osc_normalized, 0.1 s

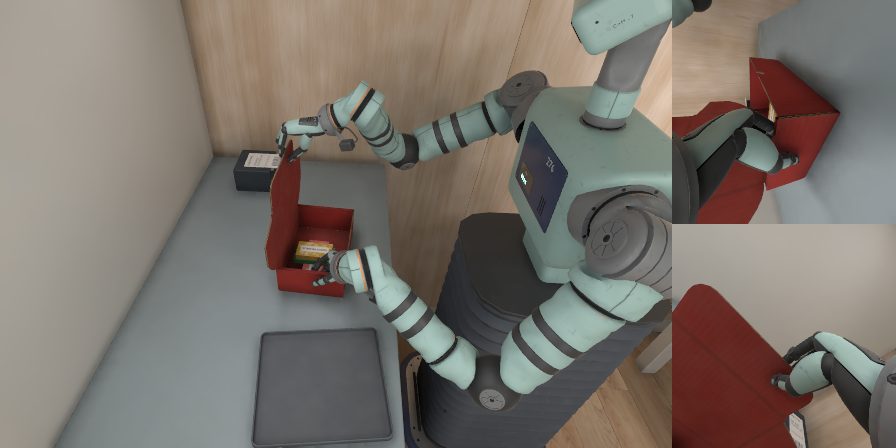R 581 -99 263, 38 -3 -92, 92 -6 38, 0, tips 12 33 104, 18 43 104, 1 43 106. L 503 58 49, 62 1 -79, -2 100 0, 4, tips 13 -30 104, 19 -45 105, 4 -47 105. Base. Camera 440 638 720, 3 -75 -66, -100 -6 2

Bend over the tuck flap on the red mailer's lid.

[-0.005, 0.000, -0.009, -0.016, -0.166, 0.009, 0.99, 0.000, 0.000, 0.000, 0.000, 0.000, 0.000, 0.000, 0.000, 0.000, 0.000, 0.000, 0.000, 0.000, 0.000, 0.000, 1.00, 0.000, 0.000, 0.000, 0.000, 0.000, 0.000, 0.000, 0.000, 0.000, 0.000, 0.000, 0.000]
